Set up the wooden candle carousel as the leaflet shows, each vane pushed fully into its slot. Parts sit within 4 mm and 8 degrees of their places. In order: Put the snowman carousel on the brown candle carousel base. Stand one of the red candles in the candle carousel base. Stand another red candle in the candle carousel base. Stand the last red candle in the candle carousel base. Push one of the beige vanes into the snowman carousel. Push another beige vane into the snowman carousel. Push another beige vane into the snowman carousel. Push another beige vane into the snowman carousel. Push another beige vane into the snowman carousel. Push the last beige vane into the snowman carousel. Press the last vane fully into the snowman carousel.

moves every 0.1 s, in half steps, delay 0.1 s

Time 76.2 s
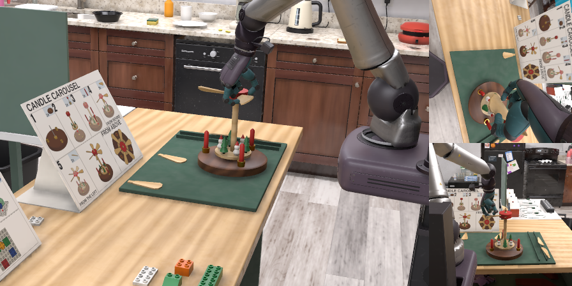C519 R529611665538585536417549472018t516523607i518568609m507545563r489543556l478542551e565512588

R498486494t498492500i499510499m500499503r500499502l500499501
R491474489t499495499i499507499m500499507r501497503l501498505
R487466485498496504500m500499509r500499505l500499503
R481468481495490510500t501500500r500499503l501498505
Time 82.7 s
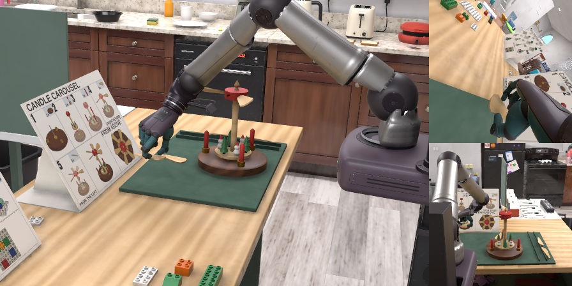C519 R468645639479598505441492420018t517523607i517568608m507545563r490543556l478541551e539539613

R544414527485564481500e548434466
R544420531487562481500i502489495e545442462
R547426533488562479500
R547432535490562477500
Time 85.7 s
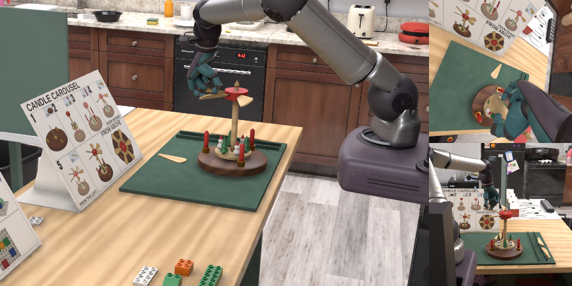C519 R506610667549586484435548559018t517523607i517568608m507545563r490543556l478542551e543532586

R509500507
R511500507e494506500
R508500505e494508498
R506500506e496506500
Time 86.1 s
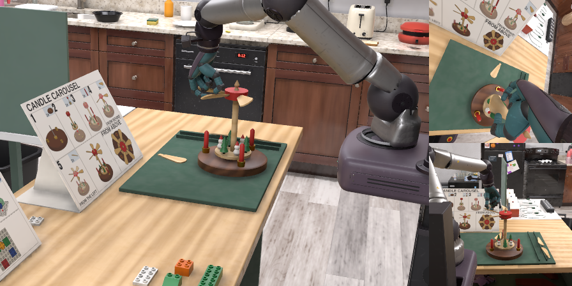C519 R507611668549586484435548559018t517523607i517568608m507545563r490543556l478542551e542532587

hold
hold
R504498502
hold
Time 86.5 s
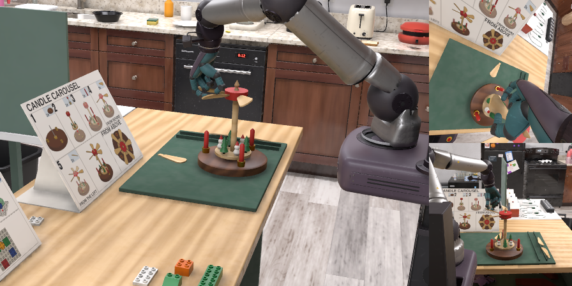C519 R507611668549586484435548559018t517523607i517568608m507545563r490543556l478542551e542533587

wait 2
R504500502
R506500504
R509500507
R513500509
R513500511
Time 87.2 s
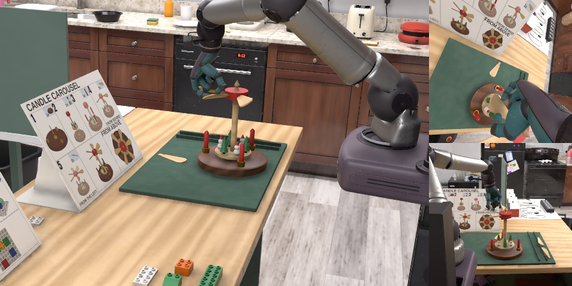C519 R508611669549586484435548559018t517523607i517568608m507545563r490543556l478542551e542533587

R513500509
R509500507
hold
R504498502
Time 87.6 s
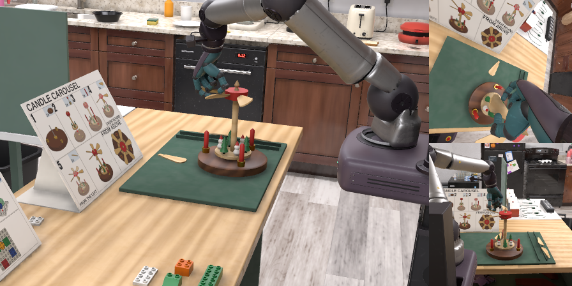C519 R510611671549586484435548559018t517523607i517568608m507545563r490543556l478542551e542532588

R504498502
hold
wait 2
Rt499511495
R504500504
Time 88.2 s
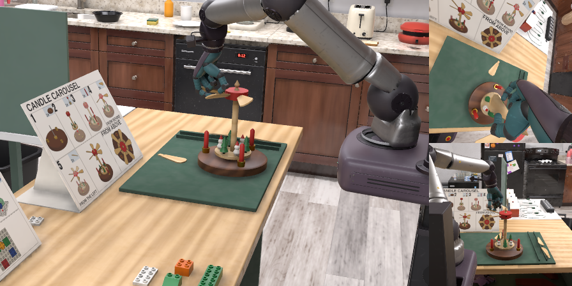C519 R510611671549586484435548559018t517523607i517568608m507545563r490543556l478542551e542532588

hold
hold
hold
Rt501508497i502491497
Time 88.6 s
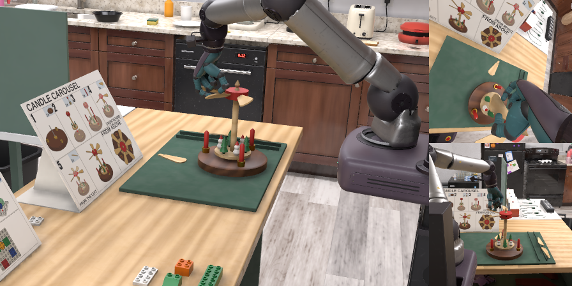C519 R510611671549586484435548559018t516524607i517569608m507545563r490543556l478542551e542532588

Rt501502499i501497499
Rt501499500i500501500
Rt500496501i499503500
Rt499494500i499506499
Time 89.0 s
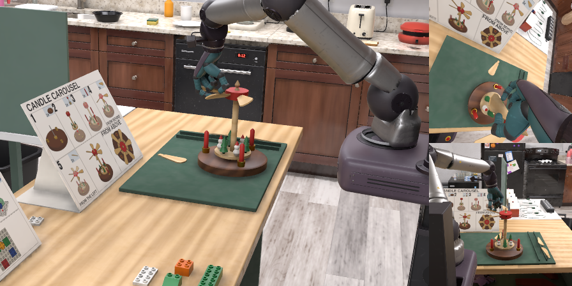C519 R510611671549586484435548559018t516524607i517569608m507545563r490543556l478542551e542532588

Rt499494500i499508499m500499505r500500503l501498503
Rm500498507r500499504l500499503
Rm500498508r500498507l500499504
Rt501500500m499500506l500499502
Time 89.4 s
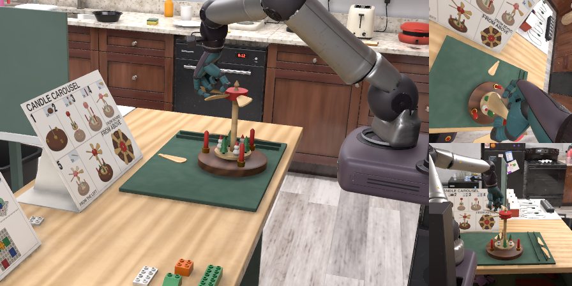C519 R510611671549586484435548559028t515517607i516577608m507543568r490542559l478541554e542532588

Rm499501504r500500503l501498504
R502496502m500501503r500500502
R496486502r500500502l501499503
R488472507i500499500
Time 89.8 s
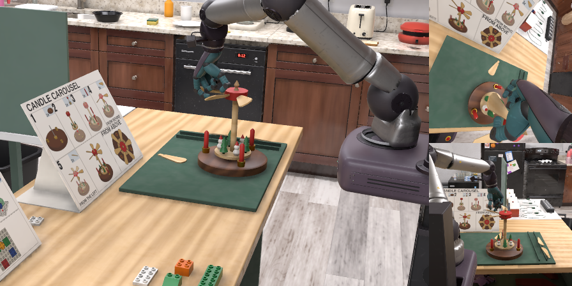C519 R510611671549586484435548559028t516517607i516577607m506543574r490541564l478539558e542532588

R483458515505506508500r500500502l500500502
R486450529509512517500r500499501l500500501
R501450560514522531500
R515458591519528539500e514480523
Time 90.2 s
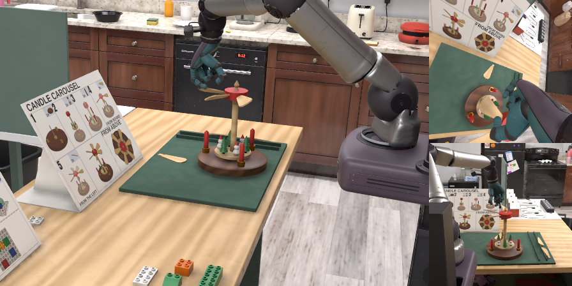C519 R507604674543589485435542563028t516517607i516577608m507543574r490540566l478539560e543531589

R531478614521532539500e505490536
R535498622523534534500
R543520619520536529500
R547536615518536525500
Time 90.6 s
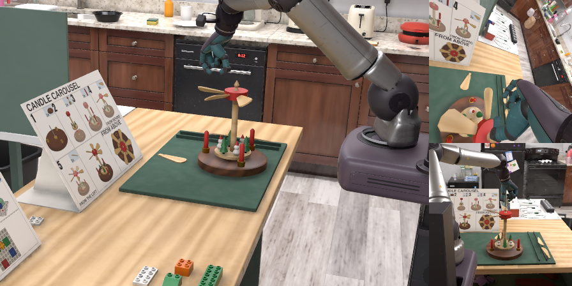C519 R510601694520598491442519579028t516517607i516576608m507543574r490540566l478539560e545528595

R554552606514536521500e483526562
R558562600509536517500e481534564
R561574592505536516500e479542568
R563580583503536512500
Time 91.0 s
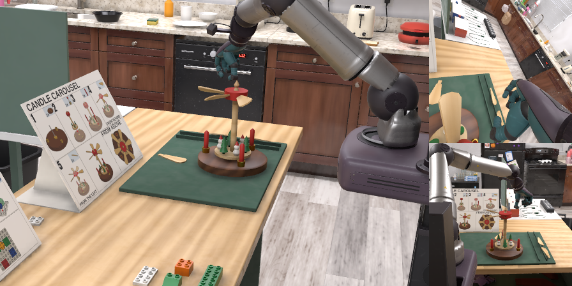C519 R520612715505600495462506592028t516517607i516576608m507543574r490540566l478539560e542534609

R566584577499536510500
R566588571497534508500
R569592565492534507500
R569594559488534507500
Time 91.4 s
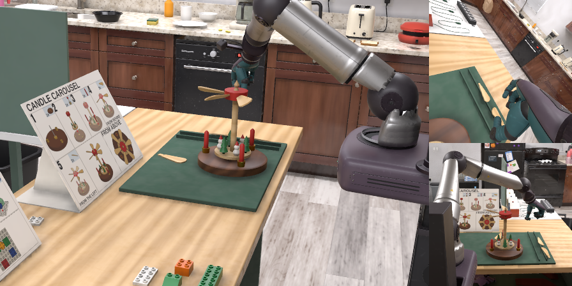C519 R529625726499600493479506598028t516517607i516576608m507543574r490540566l478539560e540540619

R570598553484536505500e494574581
R568600549480536504500e498582580
R557600540476536502500e500588576
R546596529476532502500e505584570
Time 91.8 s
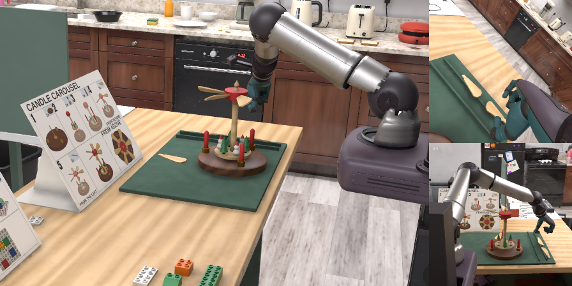C519 R541643735494598484500516599028t516517607i516576608m507543574r490540566l478539560e539552633

R529584516482524501500e506568552
R515572507490514501500e505552534
R504550502496506500500e502536520
R502532498
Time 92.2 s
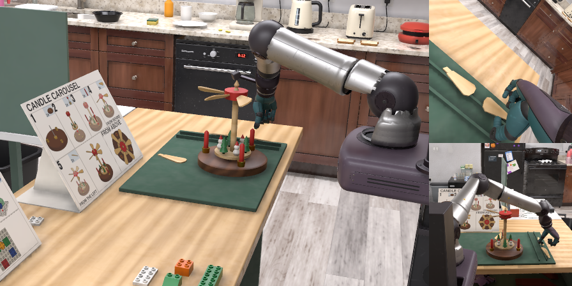C519 R545658738491596475514527595028t516517607i516576608m507543574r490540566l478539560e540565643

R502516498
R502506498500500500500
hold
hold
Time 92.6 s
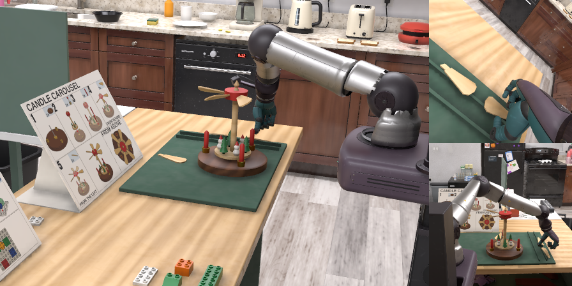C519 R545661738490596474514527595028t516517607i516576608m507543574r490540566l478539560e540567645

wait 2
R500498496
hold
R500498496
hold
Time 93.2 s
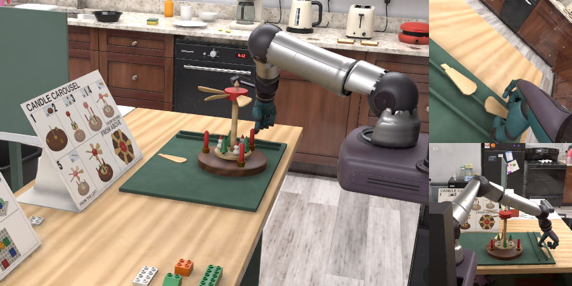C519 R545661738491596474514527595028t516517607i516576608m507543574r490540566l478539560e540567644

R500498498
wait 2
R502508498
R500518498500498500500
R500526500
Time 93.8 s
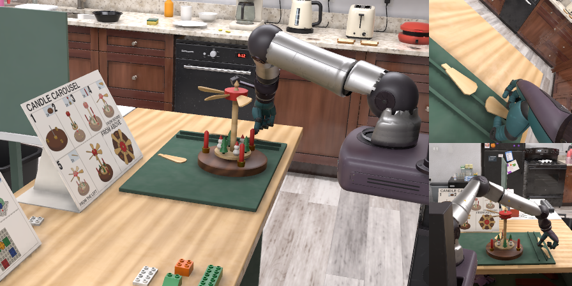C519 R545662738491596474514527595028t516517607i516576608m507543574r490540566l478539560e540567644

R500524504
R502516506
R503508508
hold
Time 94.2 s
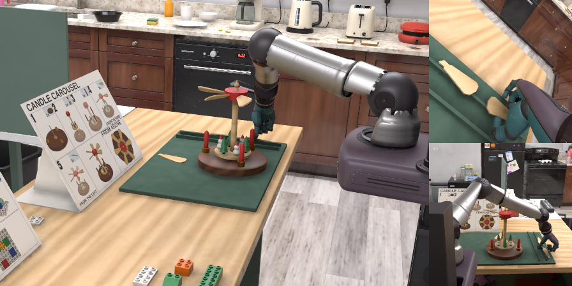C519 R545666739491596474513527595028t516517607i516576608m507543574r490540566l478539560e541570646

hold
hold
hold
R502500498t501506500i501495500
R502502498
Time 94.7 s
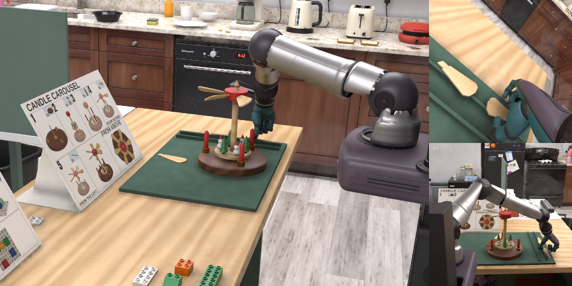C519 R545666740491596474513527595028t516517607i516576608m507543574r490540566l478539560e541571647

Ri500495500
R502502498i500495500
Ri501495500
Rt500499500i501495500
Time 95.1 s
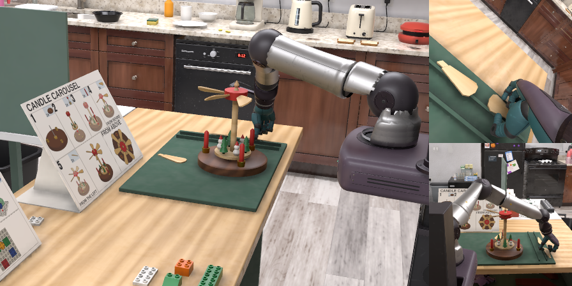C519 R545666739491596474513527595018t517523607i517570608m507543574r490540566l478539560e541571647

Rt499500499i500498499
R502498498t500505498i501496498m500500498r500501498l501501498
R502486498t500509497i501493496m500500497r500500497
R500470500t501510497i502491496m500500497l501501497
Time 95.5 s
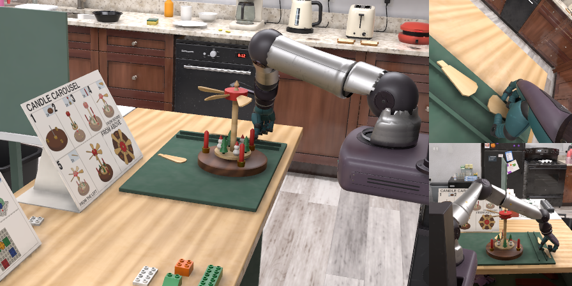C519 R545666739491596474513527595018t517523606i517569608m507543573r490540565l479539559e541571647

R500460500t501510497i502489496m500500497r500500497
R500462498m500500497r500500497l501500498
R502470498m500500497l500500498
R502476498m500500497r500500497l500500498
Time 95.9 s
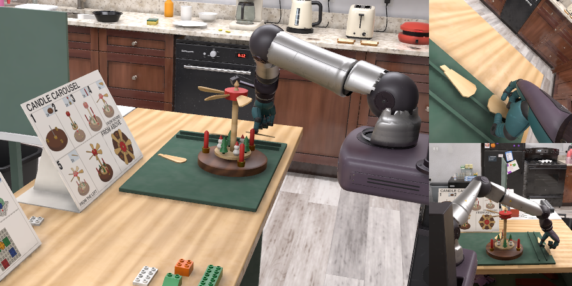C519 R545661739491596474513527595018t517523607i517569608m507544569r490540562l479540556e541568646

hold
R502492498m500500497r500501497l500501498
hold
Rm500500497r500501498l500501498
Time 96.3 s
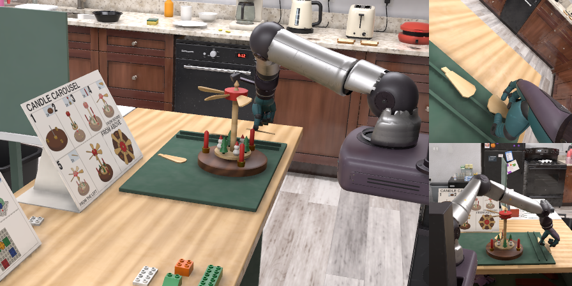C519 R545658739491596474513527595018t517523607i517569608m507544566r490541559l478541553e541566645

hold
hold
R500480498502506500500m500501499r500501499l500501499e491502489
R500458494504514500500
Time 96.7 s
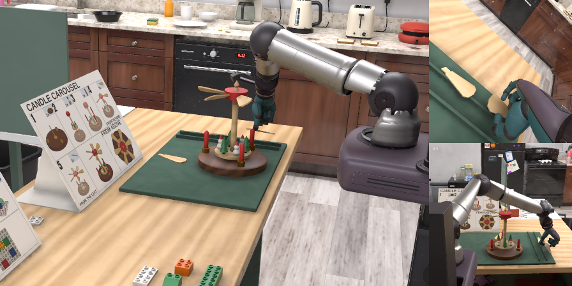C519 R545658740491596474513527595018t517523607i517569608m507544564r490541557l478541552e541566645

R491428487508530499500
R482406477510542501500i502489495r499501499
R467392466512554503500e459486415
R459388459512560505500e461490411
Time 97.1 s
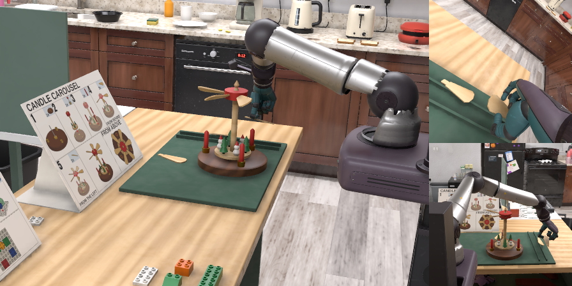C519 R543646738486597481531523592018t517523607i517569608m507545563r490542556l478542551e538563638

R448390454511562507500e466496416
R442392454507562510500e475496432
R437396459501562512500e487494455
R435402461493562515500e496492480
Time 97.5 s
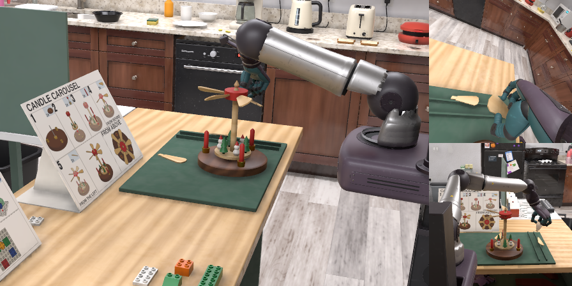C519 R533627730477597494562520576018t517523607i518569608m507545563r489543556l478542551e531561624

R435416457483560517500
R438432451473556516500
R450452446467548515500
R466470446467538513500
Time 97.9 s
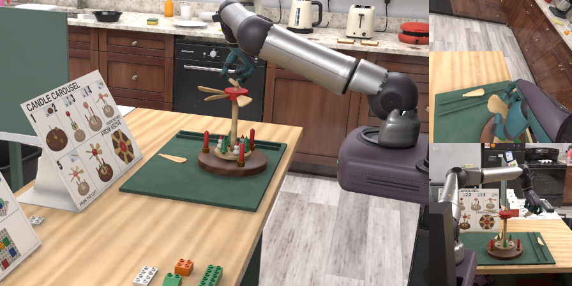C519 R521612723465594495582533547018t517523607i518569608m507545563r489543556l478542551e532559621

R484490449475526508500
R496500454482516505500
R505506463
R506506471
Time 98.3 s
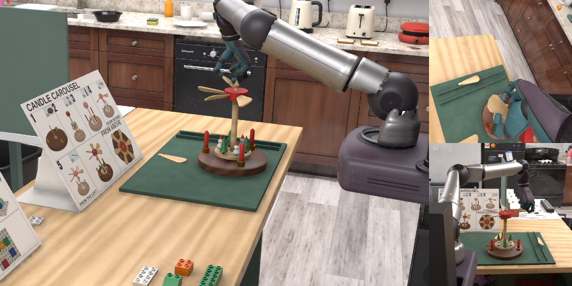C519 R518610713460591488586542528018t517523607i518569608m507545563r489543556l478542551e533555622

R505504484e493506486
R503502492
hold
hold
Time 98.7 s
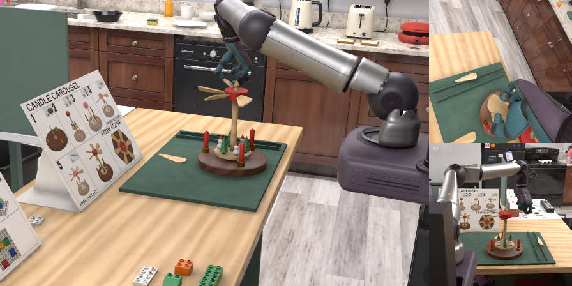C519 R518611711460591488586542527018t517523607i518569608m507545563r489543556l478542551e532555620

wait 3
R504500500
Rt502510497r500501500
hold
hold
R502498496502502500500
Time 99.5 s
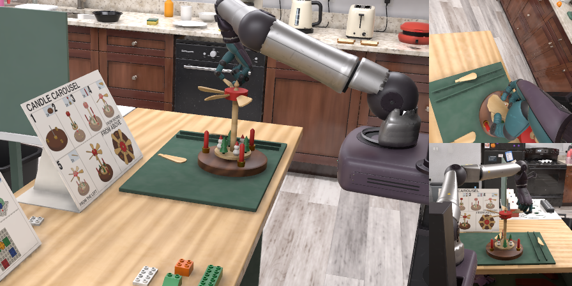C519 R518611711460591487586542528019t518523607i518569608m507545563r490543556l478542551e532555620

R502498494
R501498490504502502500
R501498490
R501500490
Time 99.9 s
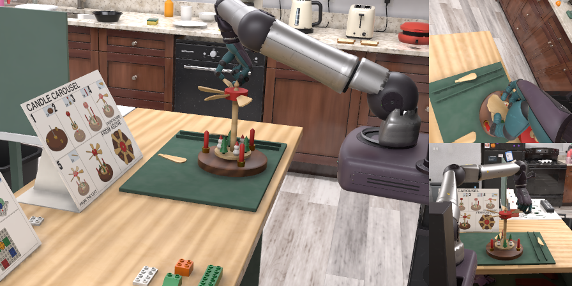C519 R518611710459591489586542527019t518523607i518569608m507545563r490543556l478542551e532555619

R501500490
R503500492
R503500492
R505500492
